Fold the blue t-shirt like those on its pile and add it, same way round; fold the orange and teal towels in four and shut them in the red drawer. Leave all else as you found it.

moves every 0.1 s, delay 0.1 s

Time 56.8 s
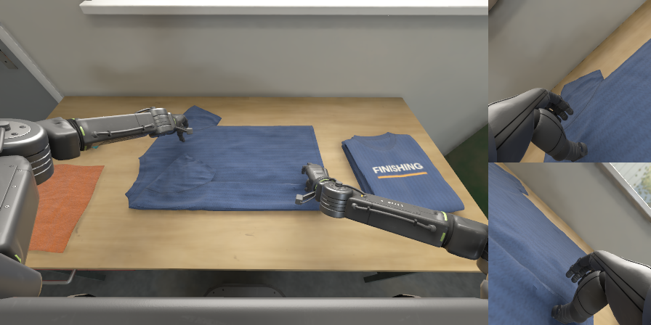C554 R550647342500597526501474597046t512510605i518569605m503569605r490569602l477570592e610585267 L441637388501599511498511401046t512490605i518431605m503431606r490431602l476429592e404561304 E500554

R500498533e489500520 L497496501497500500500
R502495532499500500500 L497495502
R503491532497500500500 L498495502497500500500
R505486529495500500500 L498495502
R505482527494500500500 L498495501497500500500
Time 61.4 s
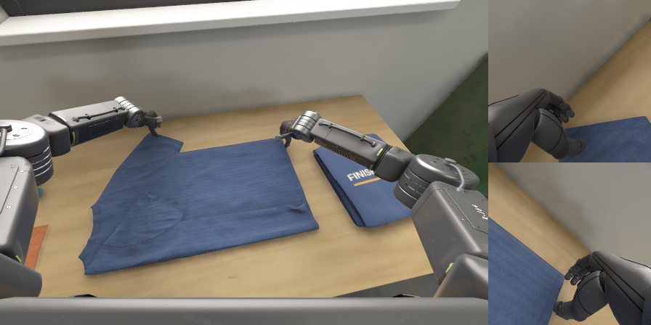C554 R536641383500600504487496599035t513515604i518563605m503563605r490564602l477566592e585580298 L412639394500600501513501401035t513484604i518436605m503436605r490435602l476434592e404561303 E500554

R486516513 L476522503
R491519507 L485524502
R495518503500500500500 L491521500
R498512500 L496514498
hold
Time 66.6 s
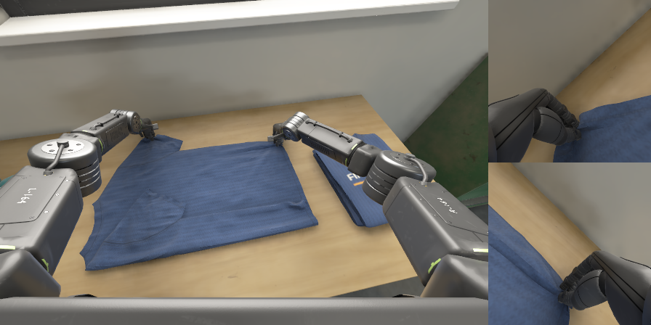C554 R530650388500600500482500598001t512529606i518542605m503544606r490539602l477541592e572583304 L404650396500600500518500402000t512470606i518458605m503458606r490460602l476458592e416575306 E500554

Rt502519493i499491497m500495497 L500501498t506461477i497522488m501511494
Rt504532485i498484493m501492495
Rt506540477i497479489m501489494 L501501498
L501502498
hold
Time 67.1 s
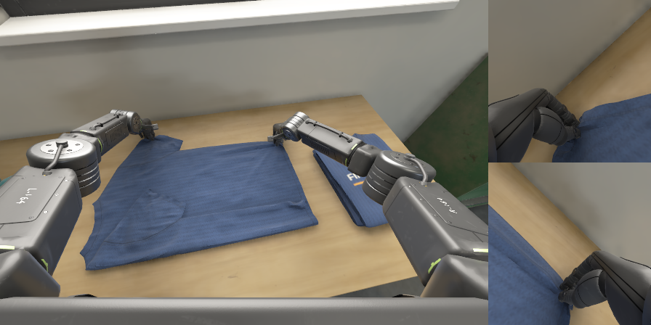C554 R530650388500600500482500598000t512531605i518542605m504542606r490538602l477540592e572583304 L404650396500600500518500402000t513468605i518458606m504459605r490462602l476460591e416575306 E500554

hold
hold
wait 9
L501501498
hold
hold
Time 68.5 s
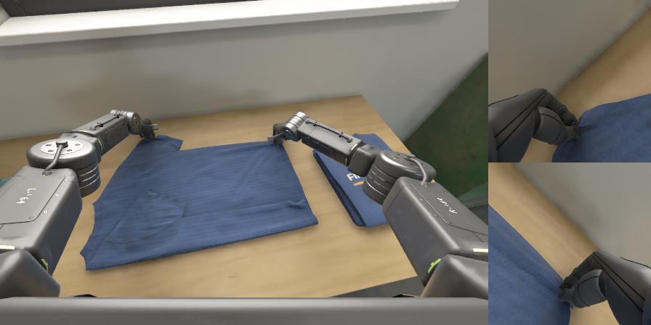C554 R531650388500600500482500598000t513531605i518542606m505542606r490538602l477540592e572583304 L404650396500600500518500402000t513468605i518458606m504459605r490462602l476460591e416575306 E500554

hold
hold
R501500499 L501498498501500500500
R501498498501500500500 L501494496
R501495497502500500500 L501488493502500501500
R502491496503500500500 L502483490503500501500t505463478
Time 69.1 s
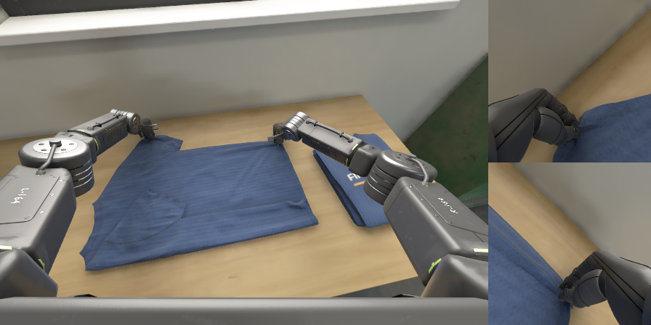C554 R531650387500600500482500598000t513531605i518542606m505542606r490538602l477540592e572582303 L405650396500600501518501402000t513468605i518458606m504459605r490462602l476460591e414573305 E500554

R502489495504500501500 L502479488504500500500
R502488494504500501500 L503478487504500500500
R502489494504500501500 L503478487503500500500
R502491494504500501500 L503479488502500500500
R501493495503500501500 L503482489502500500500
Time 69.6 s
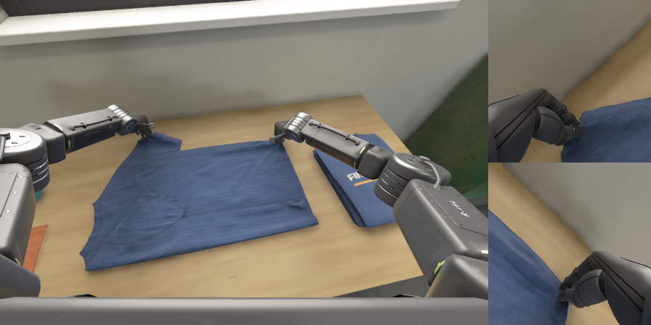C554 R531646386499600505482495598000t513532605i518542606m505542606r490538602l477540592e577582301 L405642392499600505518505402000t513468605i518457606m504459605r490462602l476460591e402564301 E500554

R501494496503500501500 L502485491
L502490494
hold
hold
L501499498
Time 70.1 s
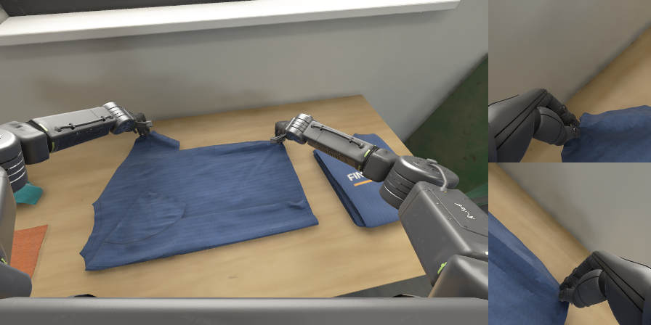C554 R531645385498600508482491598000t513532605i518542606m505542606r490538602l477540592e580583300 L405638390499600507518507402000t513468605i518457606m504459605r490462602l476460591e396560298 E500554

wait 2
R501497497501500500500 L501493497
R501494496502500500500 L501487495e496491498
R502491494504500500500 L502478491e490485494
R503489492505500501500 L504471486e485481490
R503488490505500501500 L504469481
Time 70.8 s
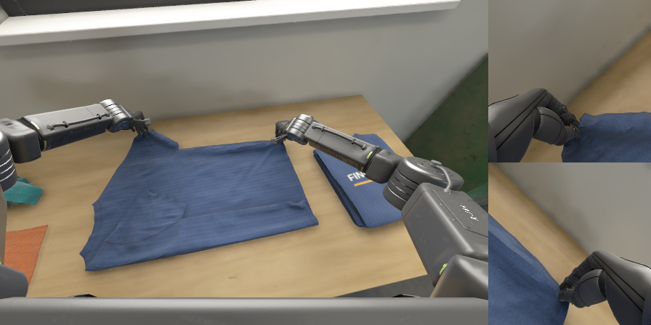C554 R531643384498599511482489598000t513532605i518542606m505542606r490538602l477540592e581582299 L406634388499600507518507402000t513468605i518457606m504459605r490462602l476460591e395558297 E500554

R503488489506500501500 L505468477
R503488489506500501500 L506470474
R503489489506500501500 L506472472
R504491488506500501500 L506475470
R504493487506500501500 L506478468
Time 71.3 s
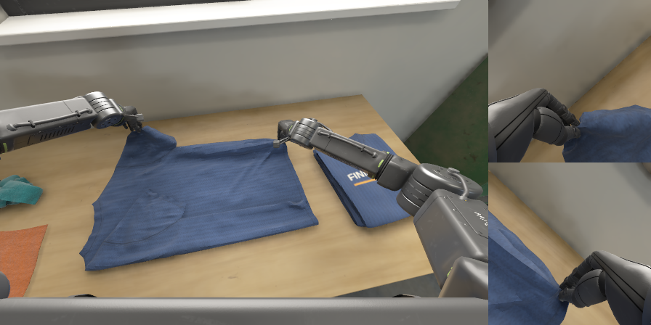C554 R533638381497598519483481597000t513532605i518542606m505542606r490538602l477540592e587583295 L407622379499600507518507402000t513468605i518457606m504459605r490462602l476460591e386550290 E500554

R504493486505500501500 L507480466
R503494486505499501500 L507482465
R503494486505499501500 L507483465
R503495487504500501500 L507485464e486495477
R503496487504500501500 L508487463e486495476
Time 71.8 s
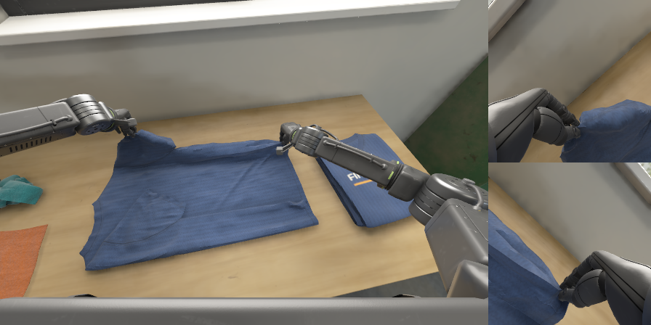C554 R533636376496597526482474595000t513532605i518542606m505542606r490538602l477540592e592585290 L410614366499600507518507402000t513468605i518457606m504459605r490462602l476460591e378547279 E500554

R503496487504500501500 L508489463e488496476
R503497486504500501500 L508490462e488499475
R504497487504500501500 L508492462e490501475
R504498487504500501500 L507494462e490501475
R503499487505500501500 L508496462500500500500
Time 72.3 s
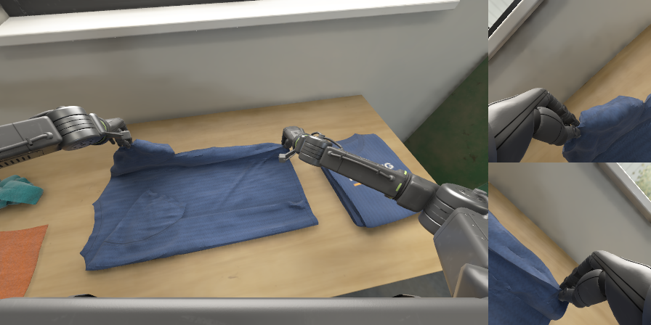C554 R534635371495595531483469593000t513532605i518542606m505542606r490538602l477540592e596586286 L412610352499600507518507402000t513468605i518457606m504459605r490462602l476460591e373547269 E500554

R503500487505500501500 L508499462
R503501487505500501500 L508503461501500501500
R503501487504500501500 L507507462502501501500
R503502488504500501500e506502491 L507510462
R503503488504500501500 L507513463502500500500
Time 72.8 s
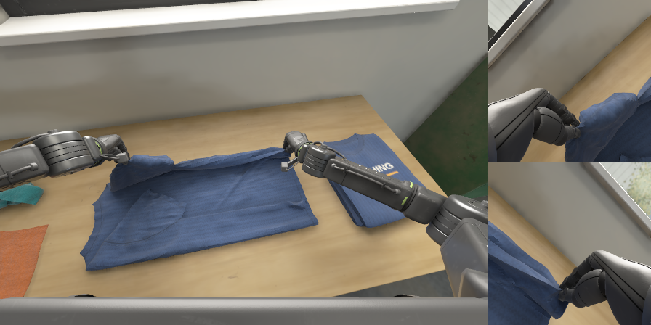C554 R535635367494593537483463591000t513532605i518542606m505542606r490538602l477540592e599588281 L415611337498600509518509402000t513468605i518457606m504459605r490462602l476460591e370548258 E500554

R503503489504500501500 L507514464
R503504489504500501500 L507516465502500500500
R503504489504500501500 L507517466
R502504489504500501500 L507518466502500500500
R502505489504500501500 L507520467502500500500
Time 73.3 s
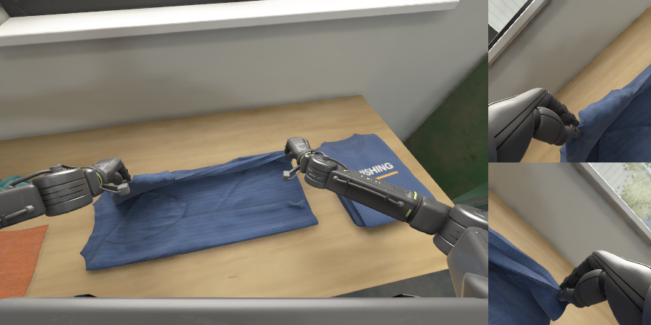C554 R536636363493590542483457589000t513532605i518542606m505542606r490538602l477540592e601590277 L417618324498599512518512402000t513468605i518457606m504459605r490462602l476460591e368550250 E500554

R502505490505500501500 L507521467503500501500
R502506490505500501500 L506522468504500501500
R503506490505500501500 L506523469507500501500
R503507490505500501500 L506525469508500501500
R503508490506500501500 L506526470510500502500
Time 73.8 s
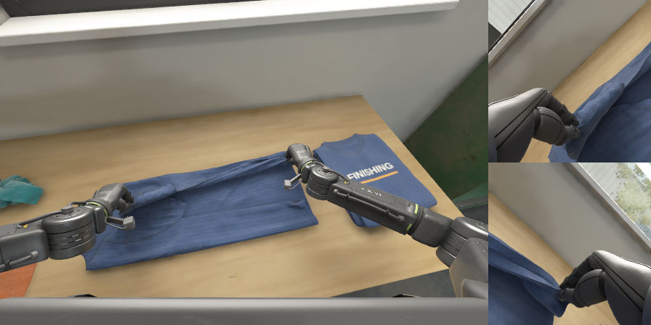C554 R537639360491588548484452586000t512532605i518542606m505542606r490538602l477540592e602593273 L419626311496598518518518403000t513468605i518457606m504459605r490462602l476460591e368552246 E500554

R502509490506500501500 L506527472510500502500e503514512
R502510491506500501500 L506529474511500502500e503520515
R502510492506500501500 L506530476511501502500e505525516
R501509493505500501500 L505527481510501501500
R501507494504500501500 L504521486508500501500
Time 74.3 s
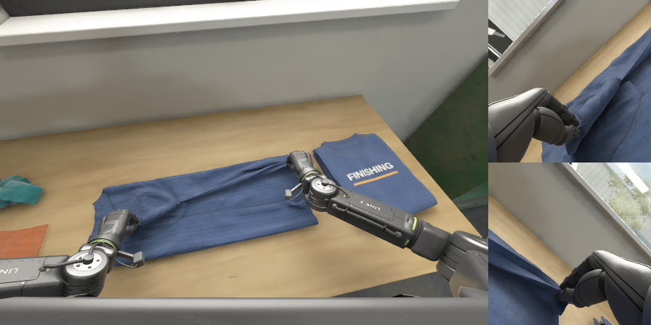C554 R538642356490583554485445582000t512532605i518542606m505542606r490538602l477540592e601596267 L421638302494595532517532407000t513468605i518457606m504459605r490462602l476460591e369557250 E500554

R501505496 L502513491
L501507495
hold
hold
hold
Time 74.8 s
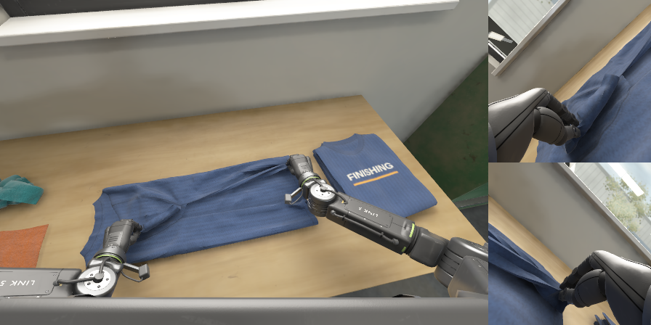C554 R538644356490582557485443580000t512532605i518542606m505542606r490538602l477540592e600598265 L422642299493593537517537409000t513468605i518457606m504459605r490462602l476460591e370563254 E500554

R500499499
L501499499
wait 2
R501500497499500500500
R501501495498500500500
R502502493497500500500
R502502492497500500500
R501501493
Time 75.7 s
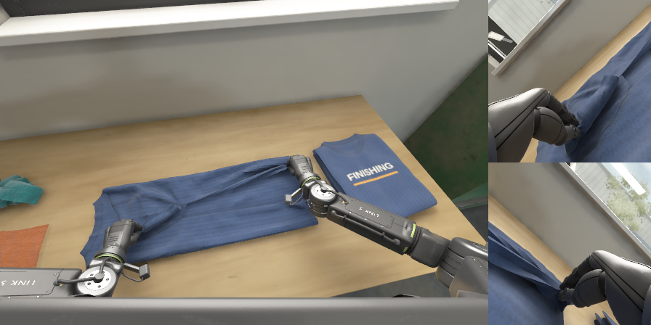C554 R538644355490583555485444581000t512532605i518542606m505542606r490538602l477540592e601598265 L422642299493593537517537409000t513468605i518457606m504459605r490462602l476460591e370563254 E500554

hold
hold
hold
R501500499
Rt505537479i498480490m499489494r500501500l500501500 Lt505465480i497521489m500508495r500499500l500499501
R501499499499500500500t503521490i499493496m499500497r499510502l497507502 Lt502481491i498508496m500498499r499490501l497492502
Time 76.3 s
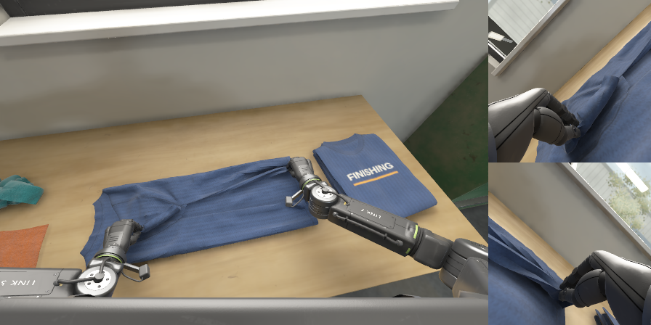C554 R538645353490584554485445582000t512532605i518542606m505542606r490538602l477540592e602598264 L422642299493593536517537409000t513468605i518457606m504459605r490462602l476460591e370563254 E500554

R500499499497500499500t501495499i500514501m499515500r499523502l497520502 L500499499499501500500t500508500i500487501m500484501r498477502l498479502
R500498500495500499500t500479500i500525500m498521500r498528500l499525501 L500499500497501499500t500522500i500479500m500474502r499470501l500474500e499498492
R500498500494500499500t500473500i500524499m498523500r500521499l502520499 L500498500496500499500t501527500i500477499m500478500r500479499l502480499
R500497500494500499500t500480500i500516499m499514499r501510498l502511499 L500498500495500499500t500519500i500483499m500486499r502491498
R500498500493500498500t500492499i500506499r502504499l502507498 L500498500495500499500t500507499i500492499m500494499r501497498l502494499
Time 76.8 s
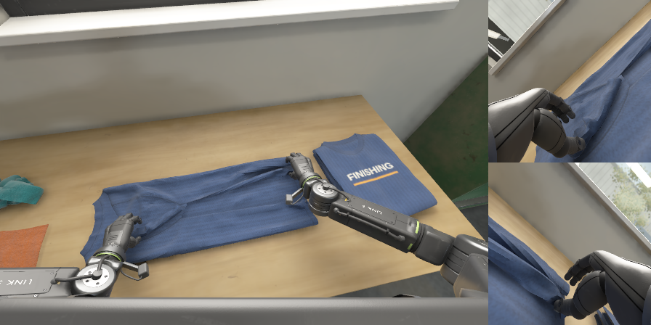C554 R538645353491587549485450585040t513513605i518566605m504565606r488567603l475566593e602596266 L422642299494594534517534407039t513487605i518436606m503435606r489433603l475434593e370563252 E500554

R500497500493500498500t500499500m500502500 L501498500495500499500t500501500
R500497500493500498500 L501498501495500499500
R499497500493500499500 L501499500495500499500
R499498500493500499500 L500499500495500499500
R500497501493500499500 L500498500495500499500
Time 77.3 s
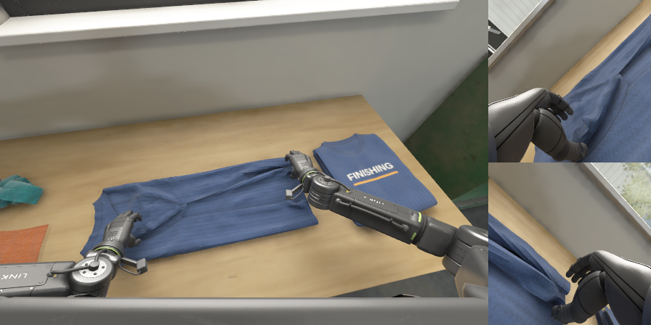C554 R538644353493591541484459590047t513510605i518569605m503569605r490569602l477571591e603593269 L422642299495596527517527405047t513490604i518431605m503431605r489431602l477429592e369561251 E500554

R500498500493500499500 L500498500495500499500
R500497500493500499500 L501498500494500499500
R500498500493500498500 L501499500494500499500
R500497501493500498500 L500499500495500499500
R499498501493500499500 L500498501495500499500
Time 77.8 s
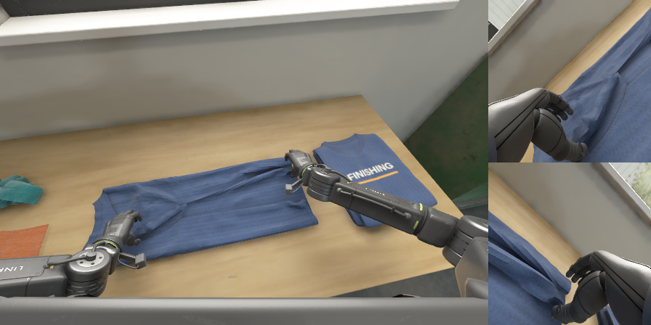C554 R538643353494595532483468593047t513510605i518569605m503569605r490569602l477571591e603591273 L422642299497598519517519403047t513490604i518431605m503431605r489431602l477429592e369559250 E500554

R500498500495500499500 L500498500496500499500
R500498500496500499500e500494508
L500499499498500500500
hold
hold
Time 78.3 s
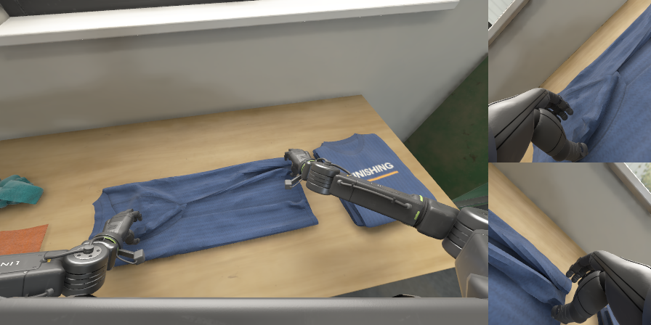C554 R538643353496597526483474595047t513510605i518569605m503569605r490569602l477571591e603588276 L422641299497599514517515403047t513490604i518431605m503431605r489431602l477429592e369557250 E500554

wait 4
L500501500
L500501501
hold
L500500500
hold
